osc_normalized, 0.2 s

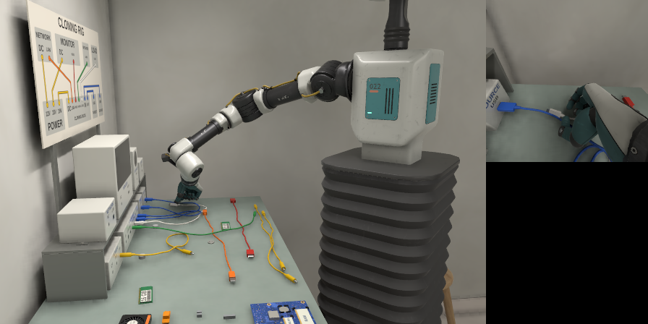R 179 -700 18, 16 -40 -90, -93 -38 0, 6, tips 18 32 106, 18 62 107, 6 43 74, -10 40 66, -21 39 60. Base. Camera 1101 370 470, -75 -62 -21, -64 77 0

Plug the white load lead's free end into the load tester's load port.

[-0.009, -0.009, -0.008, -0.011, 0.006, 0.014, 0.85, 0.000, 0.000, 0.000, 0.000, 0.000, 0.000, 0.000, 0.000, 0.000, 0.000, 0.000, 0.000, 0.000, 0.000, 0.000, 0.000, 0.000, 0.000]
